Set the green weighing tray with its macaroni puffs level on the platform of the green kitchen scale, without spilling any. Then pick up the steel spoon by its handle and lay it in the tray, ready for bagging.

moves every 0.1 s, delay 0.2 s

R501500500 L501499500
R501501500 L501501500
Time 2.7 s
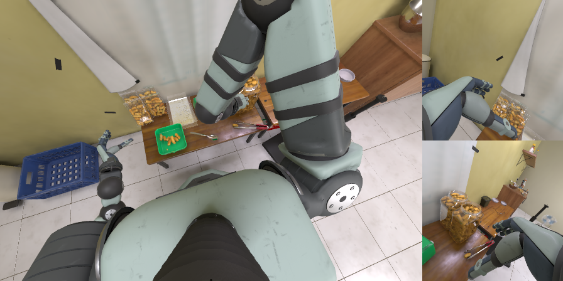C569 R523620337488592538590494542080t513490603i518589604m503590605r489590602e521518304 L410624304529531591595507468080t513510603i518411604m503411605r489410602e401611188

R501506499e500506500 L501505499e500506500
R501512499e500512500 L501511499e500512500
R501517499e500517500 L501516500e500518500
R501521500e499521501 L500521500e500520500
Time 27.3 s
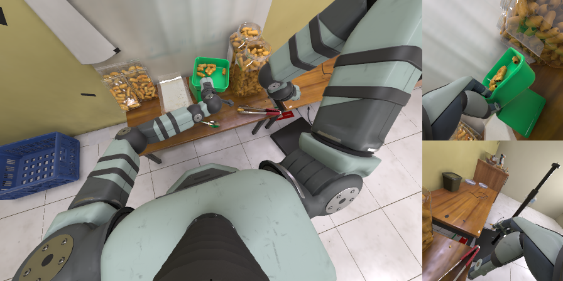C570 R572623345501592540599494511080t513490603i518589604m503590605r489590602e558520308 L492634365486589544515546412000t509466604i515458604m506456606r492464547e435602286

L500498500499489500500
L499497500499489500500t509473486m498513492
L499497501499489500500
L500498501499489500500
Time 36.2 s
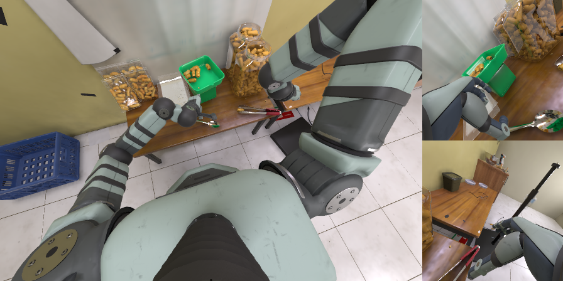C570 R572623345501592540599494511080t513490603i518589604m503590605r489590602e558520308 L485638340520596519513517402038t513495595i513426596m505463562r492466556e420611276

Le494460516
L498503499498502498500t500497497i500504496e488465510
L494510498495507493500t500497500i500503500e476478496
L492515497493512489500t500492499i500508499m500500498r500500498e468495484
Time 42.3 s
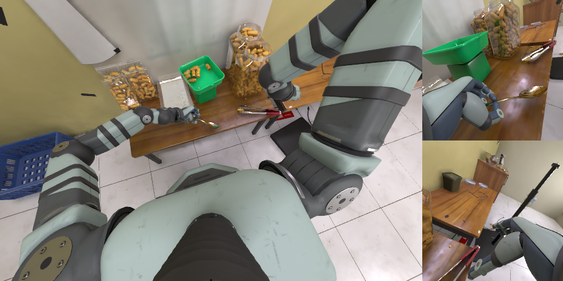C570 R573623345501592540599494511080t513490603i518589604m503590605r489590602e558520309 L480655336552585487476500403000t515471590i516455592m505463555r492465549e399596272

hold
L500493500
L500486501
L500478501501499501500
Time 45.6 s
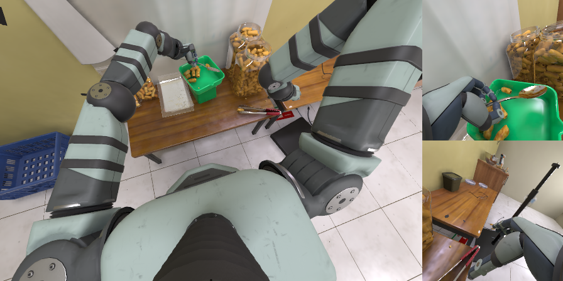C570 R572623345501592540599494511080t513490603i518589604m503590605r489590602e558520308 L480616385544590498493501400000t515471590i516455592m505462553r492464548e441566295

hold
L499504499501501499500
L498510499502502497500
L498516499504503496500
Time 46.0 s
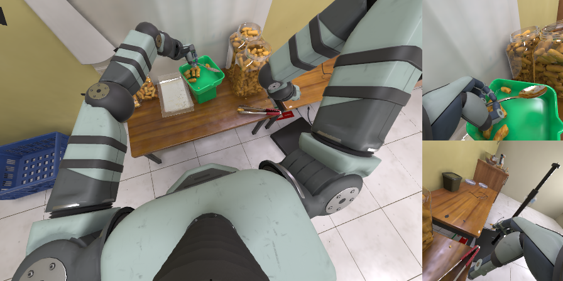C570 R572623345501592540599494511080t513490603i518589604m503590605r489590602e558520308 L480617385544590498493501400000t515471590i516455592m505462553r492464548e440566294

L498519500505503495500
L498521500504503495500
L498521500504503496500
L499518500
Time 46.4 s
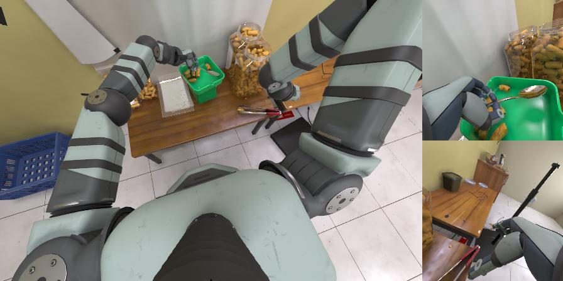C570 R572623345501592540599494511080t513490603i518589604m503590605r489590602e558520308 L480624385550587501489507401000t515471590i516455592m505462553r492464548e435574294

L499515499
L501510499
L499507499
L499503499
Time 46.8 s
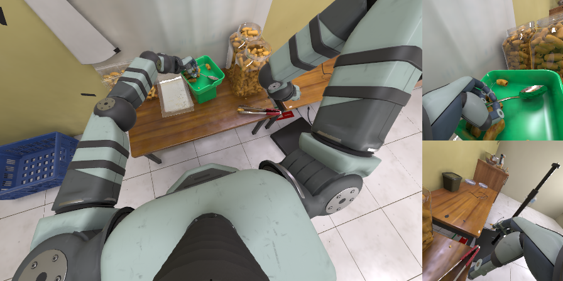C570 R573623345501592540599494511080t513490603i518589604m503590605r489590602e558520308 L479632386552586502487510401000t515471590i516455592m505462553r492464548e437578294

L500500498
hold
hold
hold
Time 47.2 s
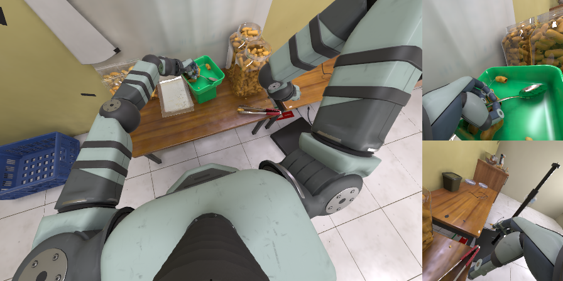C570 R572623345501592540599494511080t513490603i518589604m503590605r489590602e558520308 L479634386552586502487510401000t515471590i517455592m505462553r492464548e438579294

hold
hold
L500498499
hold
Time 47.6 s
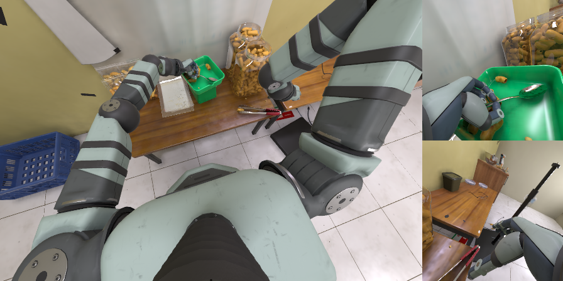C570 R572623345501592540599494511080t513490603i518589604m503590605r489590602e558520308 L479634386552586502487510401000t515471590i517455592m505462553r492464548e438579294

hold
hold
hold
Lt500498499i500503498
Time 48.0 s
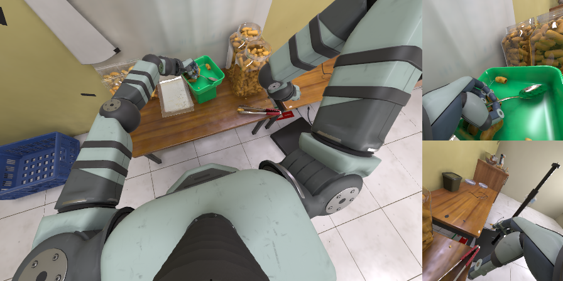C570 R572623345501592540599494511080t513490603i518589604m503590605r489590602e558520308 L479633386552586502487510401000t515471590i517455592m505462553r492464548e438579294

Lt501500500i500501500
Lt500501500i500499500
Lt500501500
Lt500501500i500498500
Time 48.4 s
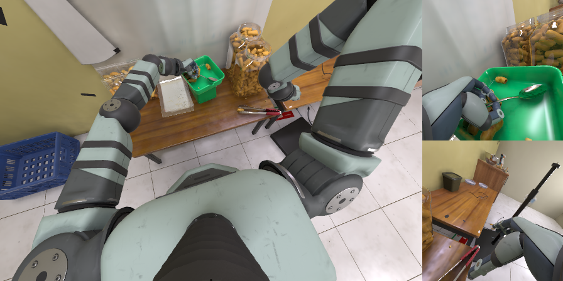C570 R572623345501592540599494511080t513490603i518589604m503590605r489590602e558520308 L479633386552586502487510401001t515472590i516455592m505462553r492464548e438579294

Lt500502500i500497500m500500501r500500501
Lt499505501i499492500m500501504r500501504
Lt499508501i499490500m500502506r500501504
Lt499505500i498493500m500501506r500501505
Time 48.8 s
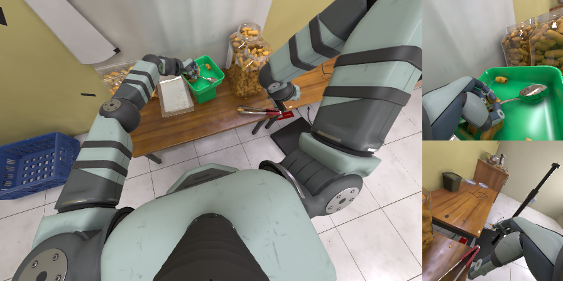C570 R572623345501592540599494511080t513490603i518589604m503590605r489590602e558520308 L479633386552586502487510401003t515473590i516453592m505462553r492464548e438579294

Lt500501500m500500505r500501504
hold
Lt500499500
L500495498t500501500i500498500r500500501
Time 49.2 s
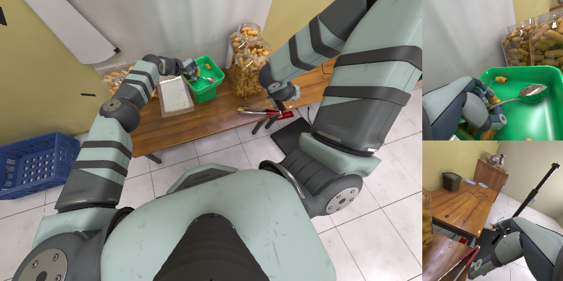C570 R572623345501592540599494511080t513490603i518589604m503590605r489590602e558520308 L479633386552586502487510401012t515478591i514444592m505463561r492466554e438579294

L500487498
L499476498t500503500i500497500
L499468498t499504500i499497500
L499467492t499503500e483490498
